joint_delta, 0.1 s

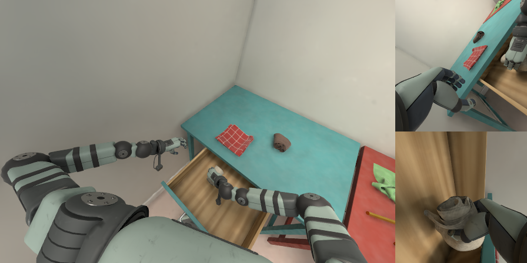R joints 54 22 63 96 -16 48 -150, 422 12 720, 52 -19 -84, 35 94 1, 26, tips 13 17 104, 18 56 106, 4 56 105, -11 52 103. L joints 26 82 123 127 10 14 -111, 425 215 899, 27 -21 -94, -74 58 -34, 40, tips 13 -13 104, 18 -66 105, 3 -66 106, -11 -66 103. Torso joints 771. Base. Head 18 52. Camera 125 25 1497, 58 19 -79, 31 -95 0

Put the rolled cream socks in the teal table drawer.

R504511469497469488501498t499501501i500499500m500501500r500498500 L500500500500500499500499t500500500i500501500m501499499r500500500 B500500500
